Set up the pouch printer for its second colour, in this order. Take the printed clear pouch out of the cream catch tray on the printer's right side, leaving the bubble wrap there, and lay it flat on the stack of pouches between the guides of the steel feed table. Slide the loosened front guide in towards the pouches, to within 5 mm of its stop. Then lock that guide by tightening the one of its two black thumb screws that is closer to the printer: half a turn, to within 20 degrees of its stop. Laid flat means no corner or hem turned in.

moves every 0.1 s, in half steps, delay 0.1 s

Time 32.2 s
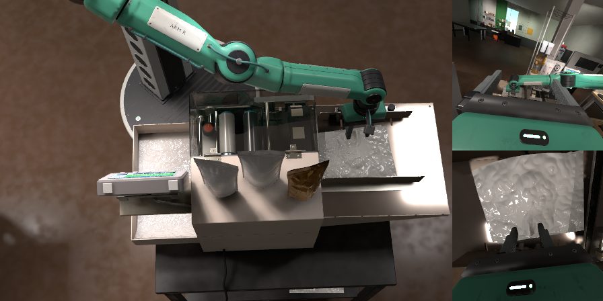C570 R583935415496597477401493487044e496851432 L576820508499507400401488500110e536863632

R494502503
R494502501
hold
R494504501
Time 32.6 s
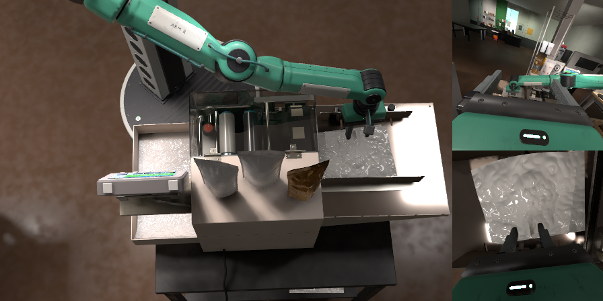C570 R583935415496597477401493487044e496851433 L575820508499507400401488500110e536863632

hold
R494504501
R494506501
hold
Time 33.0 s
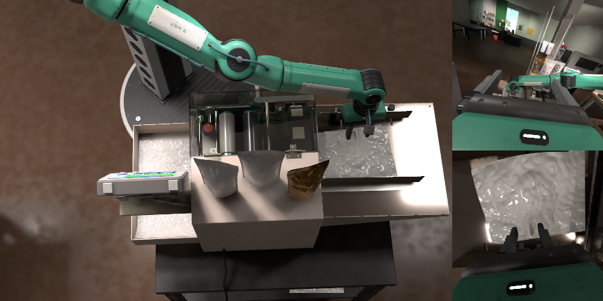C570 R583936415497597477401494487043e496851433 L575820508499507400401488500110e536863632

hold
R494506501502500502518
R494504501
R492504499500500500500
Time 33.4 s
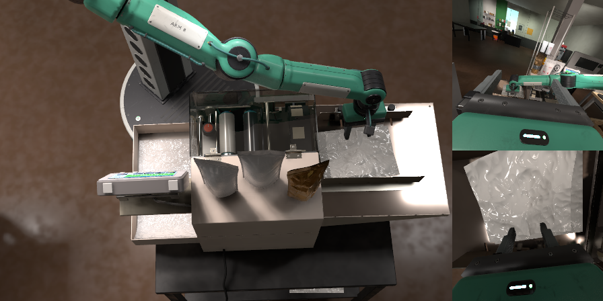C570 R583936415496598478401493487061e497851434 L575820508499507400401488500110e536863632

R492504499
R492504499500500502519
L496498498
hold
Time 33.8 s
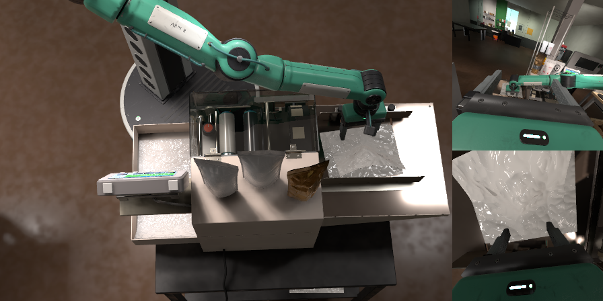C570 R583936415497598478401494487080e497851433 L575820508499507400401488500110e536863632

hold
hold
hold
hold
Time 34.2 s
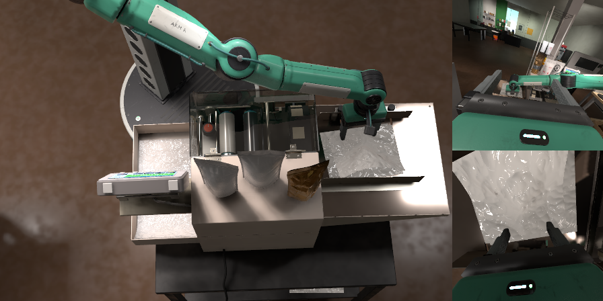C570 R583936415497598478401494487080e497851434 L575820508499507400401488500110e536863632

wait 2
R490496501
R490484501498502500490
R490464501496502498490
R490442501494504497483
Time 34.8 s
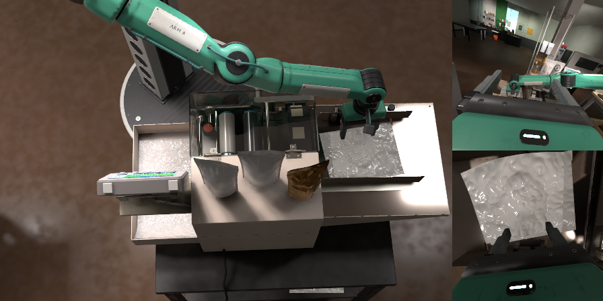C570 R582934415497597477401494488070e496851431 L576820508499507400401488500110e536863632

R486430501491506493500
R484428503489508491500
R486442501491508493500
R490460501493506495500
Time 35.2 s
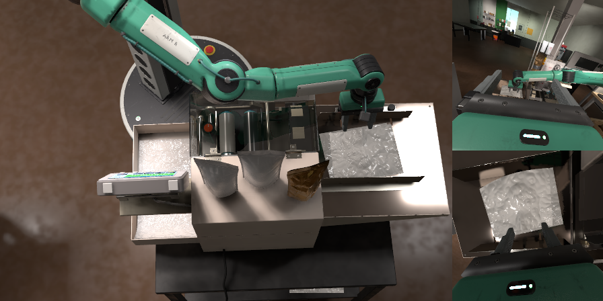C570 R580920415500596471400498492059e490849418 L575820508499507400401488500110e536863632

R496480500
R496492500
hold
hold
R500502500504498500478
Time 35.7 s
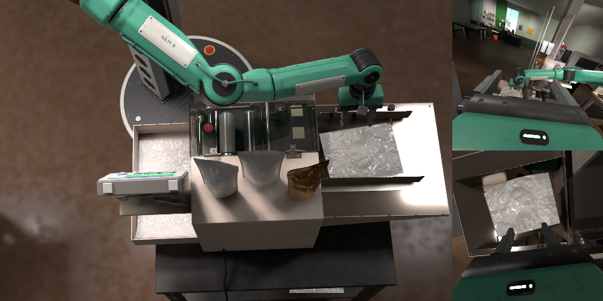C570 R580916415501595469400500494059e489847415 L576820508499507400401488500110e536863632

R504508500506496501460
R508514501510492501463
R512518501514490501468
R514522499518488502500
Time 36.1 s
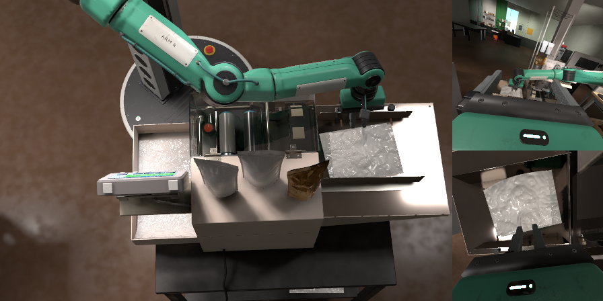C570 R581918416502596473400499491016e489848416 L576820508499507400401488500110e536863632

R514524499518486502500
R510526501514488501500
R506526501510492499500
R502526502506496499500
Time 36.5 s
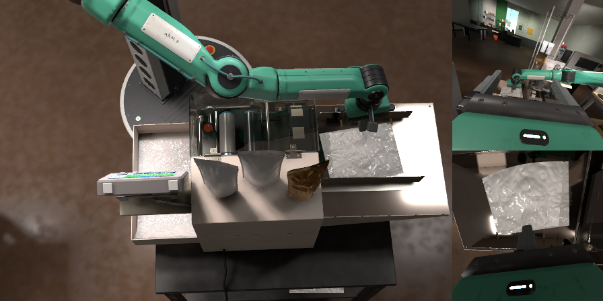C570 R585924415502599485402499482000e492848421 L576820508499507400401488500110e536863632

R498526500502498500500
R498526500
R496522498500500500500
R496516500
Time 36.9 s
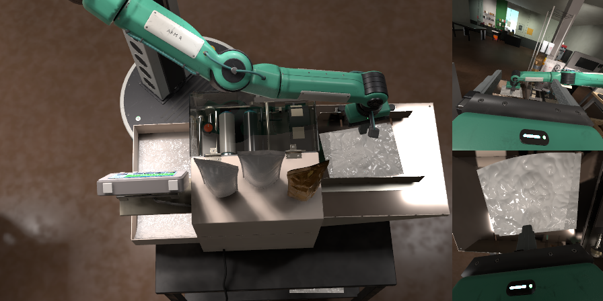C570 R585930415502599488402500480000e494850426 L576820508499507400401488500110e536863632

R496510500
hold
hold
hold
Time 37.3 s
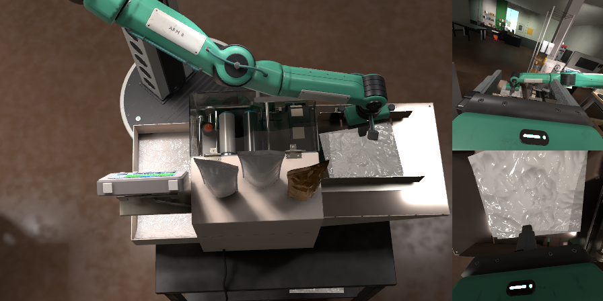C570 R586933415502599488402500480000e495850429 L576820508499507400401488500110e536863632

hold
hold
R494496501
hold
R494498501
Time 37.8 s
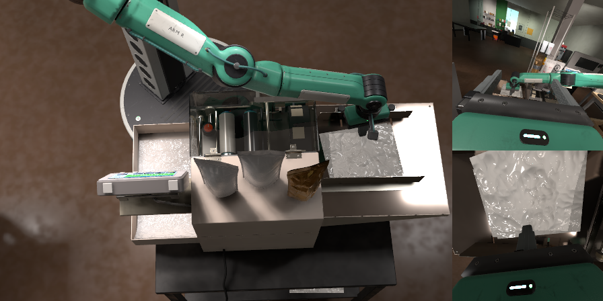C570 R586933415502599488402500480000e495850429 L576820508499507400401488500110e536863632

hold
hold
R494490501
R494482501498500500517
R496472500496500500500
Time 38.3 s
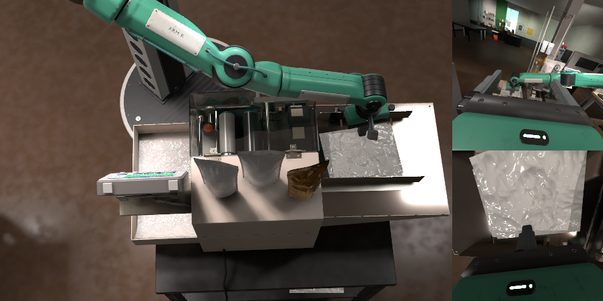C570 R585932416502599488402500480000e495850428 L576820508499507400401488500110e536863632

R496466500494500501540
R496470500492500501525
R496476500490500501514
R496484498490500501500
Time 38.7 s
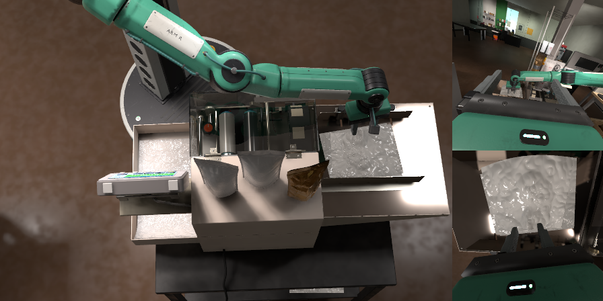C570 R585927415502599484402498480042e494849425 L576820508499507400401488500110e536863632

R496488498490500501500
R496494498494500501500
R496496500496500500500
R496496500
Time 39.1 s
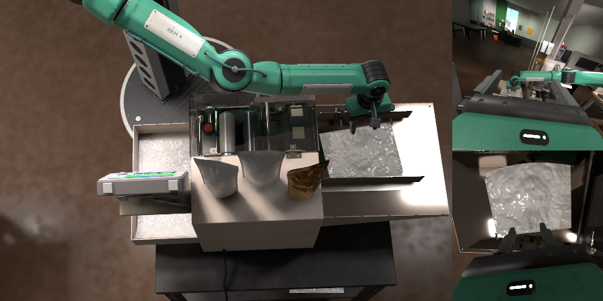C570 R585925415501597477402496480052e494848424 L576820508499507400401488500110e536863632

hold
hold
hold
R496504496500496500484
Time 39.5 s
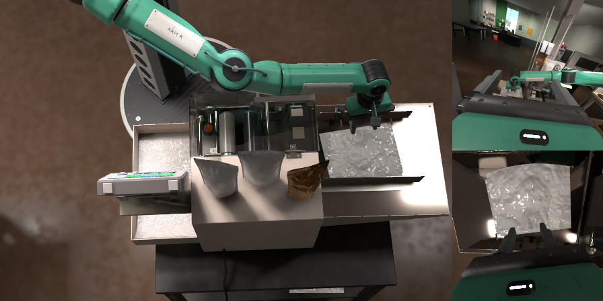C570 R585924415501597477402496480052e494848424 L576820508499507400401488500110e536863632

R495512492500492502500
R497522488500492502500
R497528488500492500500
R497530492500494500500
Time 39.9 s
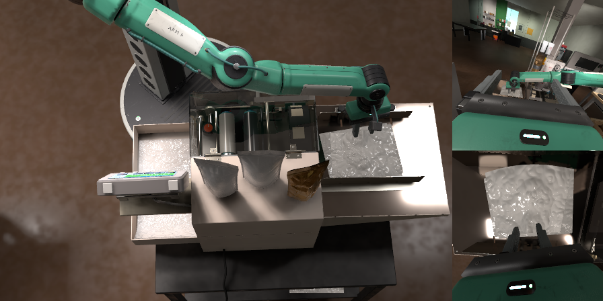C570 R586928413501597477403495476036e495848426 L576820508499507400401488500110e536863632

R496528496500496500500
R496520500
R496512500
hold
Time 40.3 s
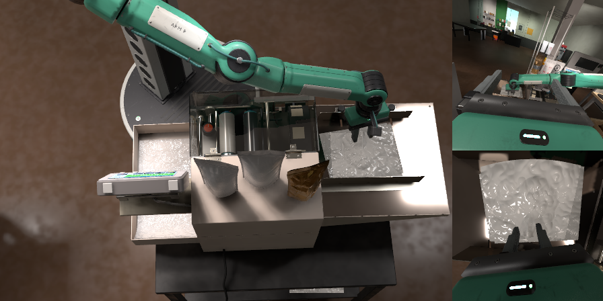C570 R586934413501597477404495473036e496850431 L576820508499507400401488500110e536863632

R494498501
hold
hold
R496498500
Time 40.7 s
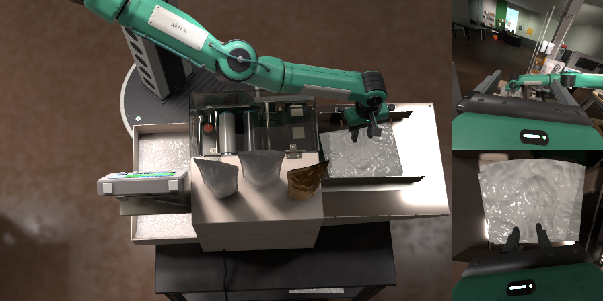C570 R586934412501597477404495473036e497850432 L576820508499507400401488500110e536863632

R496502500
R494506503
R494506501
R494506501
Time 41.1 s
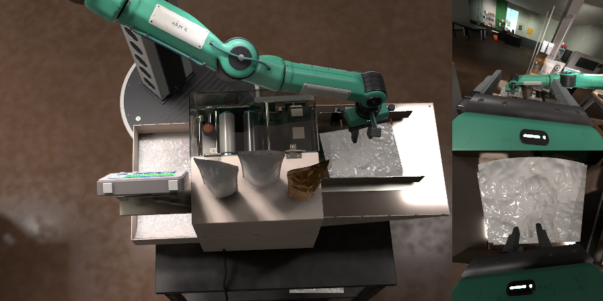C570 R586936413501597477404495473036e497850433 L576820508499507400401488500110e536863632

R494508501
hold
R494510501
R492512499
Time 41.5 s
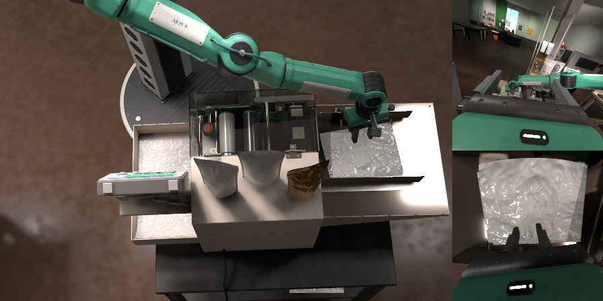C570 R586936413501597476404495473036e498850436 L575820508499507400401488500110e536863632

hold
hold
hold
R490512499
R484512499500504500500
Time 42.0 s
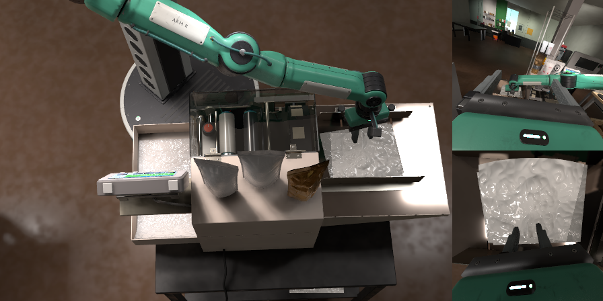C570 R586936413501597476404495473036e498850436 L575820508499507400401488500110e536863632

R480512498500506500509
R478512498
R476512496502504502513
R476514496500506502500
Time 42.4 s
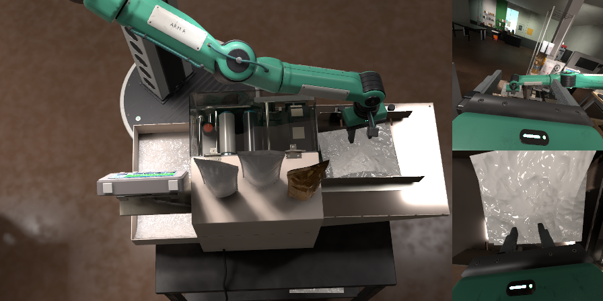C570 R584936413501597476403495476052e496851432 L576820508499507400401488500110e536863632

R478514496500506500510
R478514498500506500500
R480514496500504502510
hold
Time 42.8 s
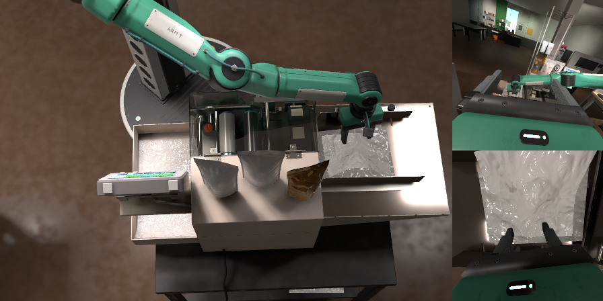C570 R581935412500597476402495479070e493852427 L575820508499507400401488500110e536863632

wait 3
R490514497
hold
hold
R492512501500502500500
R494512505500504500500
R497512510500504500500
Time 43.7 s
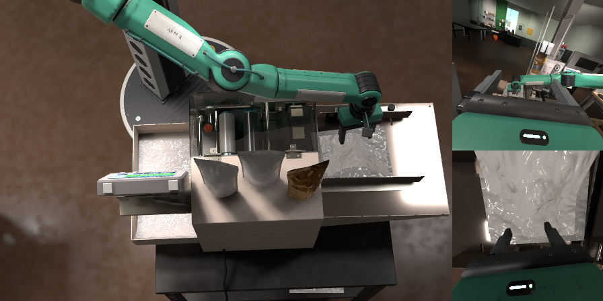C570 R581935412499597476402494480071e493852426 L575820508499507400401488500110e536863632

R501512516500506500500
R501510516
R499510512500504500500
R497510506
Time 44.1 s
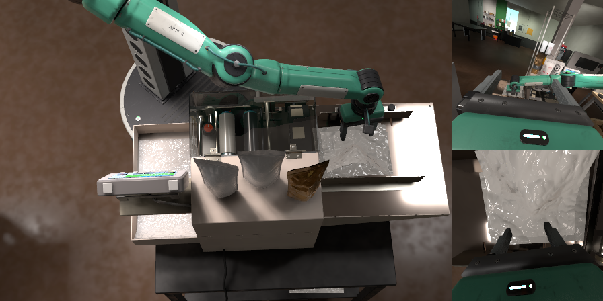C570 R582935415498597476402494483071e495852430 L575820508499507400401488500110e536863632

hold
hold
R494510501
hold
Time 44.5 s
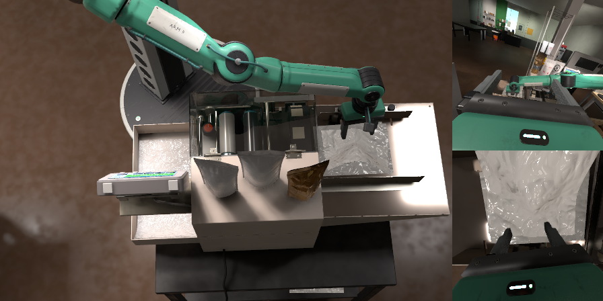C570 R583936416498597476401494484071e496851431 L575820508499507400401488500110e536863632

hold
R492502501
R492490501502500500490
R492468499500502498490
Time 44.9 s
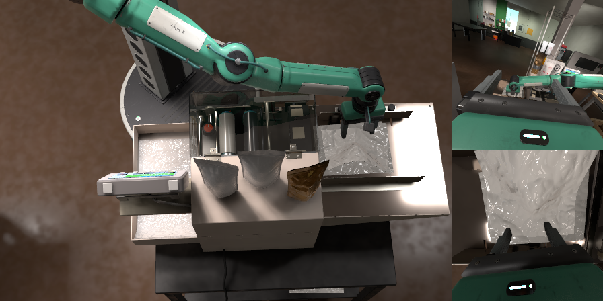C570 R582935416498597476401494484072e495851431 L576820508499507400401488500110e536863632

R492444499497504494491
R486428499493506493500
R484424499491508493500
R488438499493506493503
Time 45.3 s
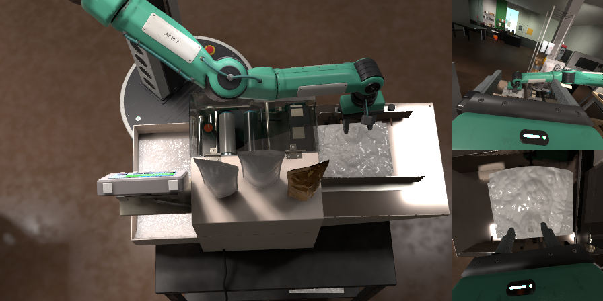C570 R581924416501596473401498487057e491849420 L576820508499507400401488500110e536863632

R492460499495504494500
R494480499
R496494500498502500500
hold
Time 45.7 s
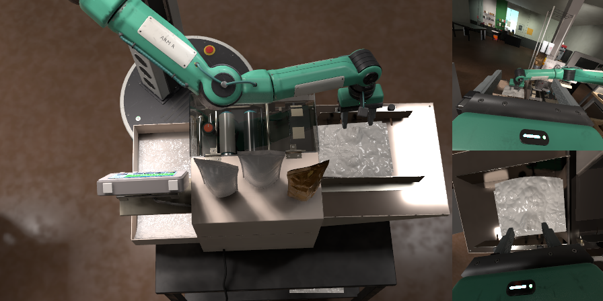C570 R580916416503595470400500490060e488846413 L576820508499507400401488500110e536863632

R496498500500500500500
hold
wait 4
R498500500
hold
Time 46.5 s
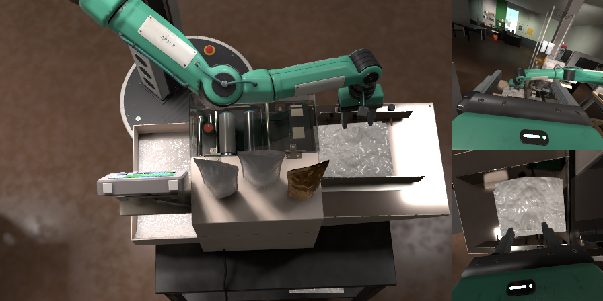C570 R580916415503595470400500491060e488846414 L576820508499507400401488500110e536863632

hold
R498498502
hold
hold
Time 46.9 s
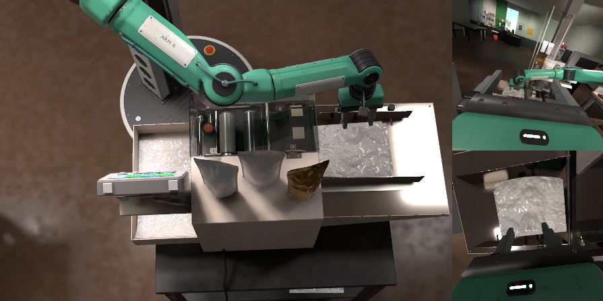C570 R580917416503595470400500490060e489846414 L576820508499507400401488500110e536863632

R497502492500500502487
R499508484502498502476
R500518474502496504500
R501528464503494506500
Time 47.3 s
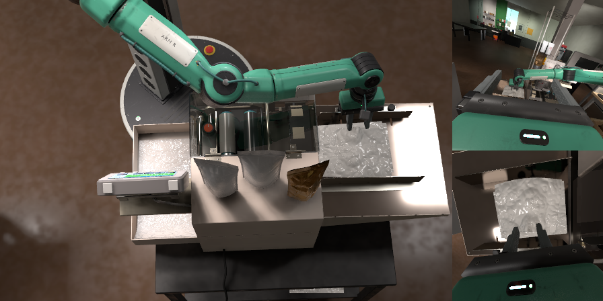C570 R581918414502596471401499490036e489846415 L576820508499507400401488500110e536863632

R501534462503494508500
R501536466503494506500
R500538478502496504500
R497536486
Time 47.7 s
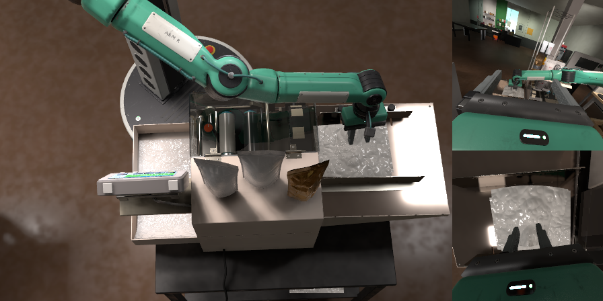C570 R582926406498596473401494485036e492847420 L576820508499507400401488500110e536863632

R497532492
R498526496
R496518500
R494510501
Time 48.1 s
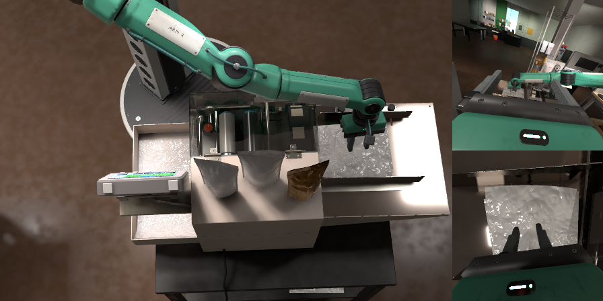C570 R582933405498596473401494485036e495849427 L576820508499507400401488500110e536863632

hold
R496498500
hold
hold
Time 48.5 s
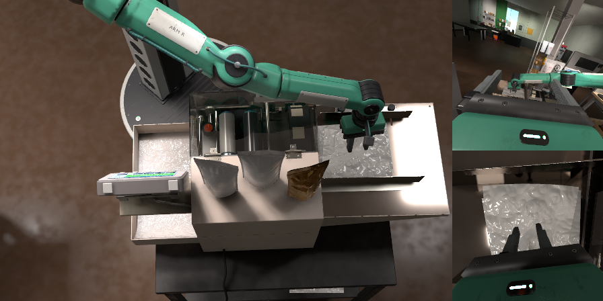C570 R582934405498596473401494485036e495850428 L576820508499507400401488500110e536863632

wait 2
R494496501
hold
R494496499
hold
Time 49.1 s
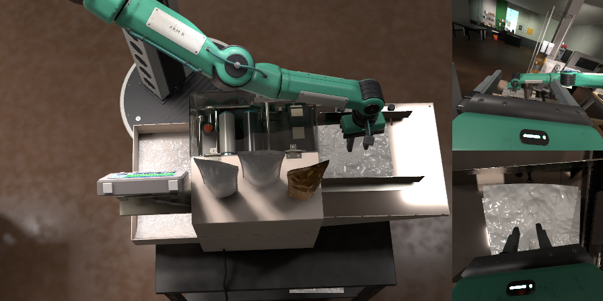C570 R582934405498596473401494485036e495850428 L576820508499507400401488500110e536863632

hold
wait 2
R494500501
R494506501
R496508502
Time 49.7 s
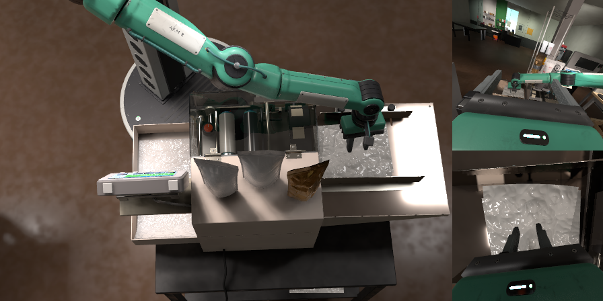C570 R582935404498596473401494485036e495850428 L576820508499507400401488500110e536863632

R496508502
R494508503
R492510501
R492512501
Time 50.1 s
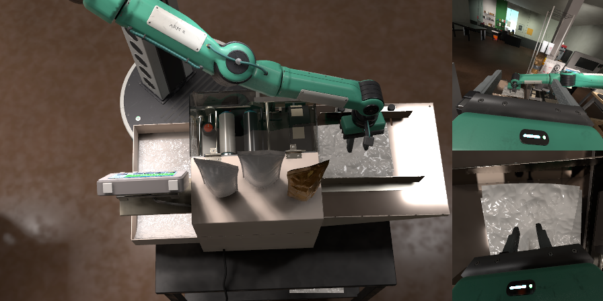C570 R582935405499596472401494485036e496850430 L575820508499507400401488500110e536863632

hold
R492514501
R492514501500500500509
hold
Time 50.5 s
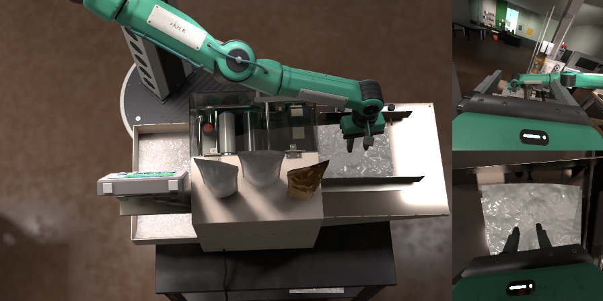C570 R582935405499596472401494485037e496850431 L575820508499507400401488500110e536863632

R492514499502500502510
hold
R492514501500500500511
R490514501500500500500
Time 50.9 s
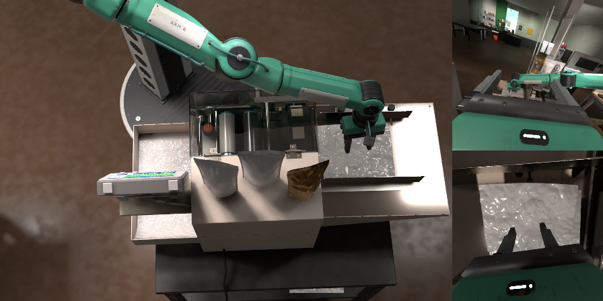C570 R582935405499596473401494485061e497850432 L575820508499507400401488500110e536863632

hold
hold
hold
hold
R490514501500500502505
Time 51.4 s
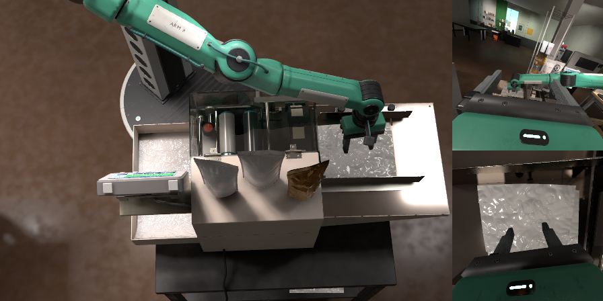C570 R582935405499596472401494485062e496850431 L575820508499507400401488500110e536863632

hold
R490516501
hold
R490516501502500500506
